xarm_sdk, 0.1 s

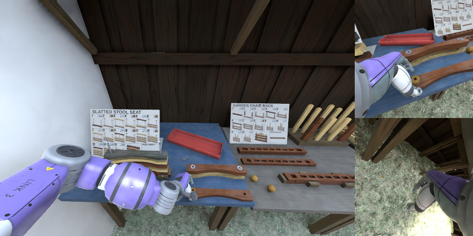R 149 -349 583, -39 -22 -89, 75 -64 -17, 24, tips 15 20 125, 15 74 125, 6 43 74, -10 40 66. L 380 -56 874, 0 -45 -89, -100 0 0, 35, tips 16 -12 124, 15 -81 125, 6 -44 71, -10 -41 63. Base. Head 2 33. Camera 101 3 1449, 84 3 -55, 4 -100 0
right.set_servo_cartesian([149.3, -348.8, 582.9, -169.1, 24.4, 54.4])
right.set_gripper_position(211)
right.move_thumb(14.8, 19.8, 124.6)
right.move_index(15.4, 73.9, 125.5)
right.move_middle(6.5, 43.4, 73.9)
right.move_ring(-9.9, 40.3, 65.8)
left.set_servo_cartesian([380.0, -55.9, 873.5, 179.9, -26.9, -90.0])
left.set_gripper_position(314)
left.move_thumb(15.6, -12.2, 124.1)
left.move_index(15.2, -81.3, 125.0)
left.move_middle(6.0, -44.0, 70.7)
left.move_ring(-9.8, -40.7, 63.5)
base.move(0.0, 0.0, 0.0)
head.move(2.0, 33.1)

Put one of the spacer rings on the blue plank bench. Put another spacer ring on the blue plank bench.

right.move_thumb(14.9, 19.6, 124.6)
right.move_middle(6.2, 43.3, 73.6)
right.move_ring(-9.9, 40.7, 65.7)
left.set_servo_cartesian([380.0, -56.0, 873.6, 179.9, -26.9, -90.0])
left.set_gripper_position(321)
left.move_thumb(15.7, -11.9, 124.1)
left.move_index(15.2, -81.7, 125.0)
left.move_middle(6.4, -43.3, 73.5)
left.move_ring(-9.8, -40.5, 66.3)
base.move(0.2, 0.0, 0.0)
